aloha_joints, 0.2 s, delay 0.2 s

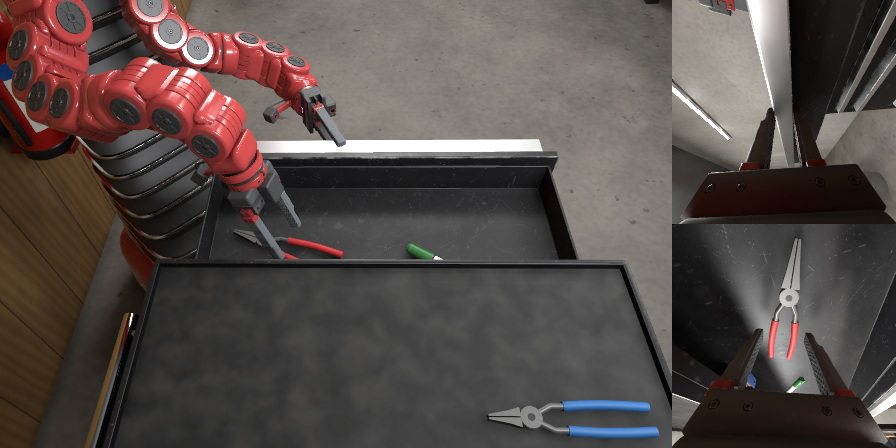R joints -28 8 29 24 57 -32 7, 621 -74 42, 31 15 -94, -44 90 0, 61. L joints 57 -11 -22 27 53 -29 -22, 548 123 64, 95 -31 0, 0 0 -100, 24. Torso joints 757. Camera 1066 -356 745, -46 41 -79, 69 72 -3
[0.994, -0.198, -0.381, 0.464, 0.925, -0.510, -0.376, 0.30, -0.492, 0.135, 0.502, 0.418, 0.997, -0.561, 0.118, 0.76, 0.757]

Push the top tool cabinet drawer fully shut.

[0.863, -0.176, -0.439, 0.430, 0.859, -0.442, -0.446, 0.00, -0.404, 0.218, 0.496, 0.430, 1.056, -0.652, 0.091, 0.76, 0.757]
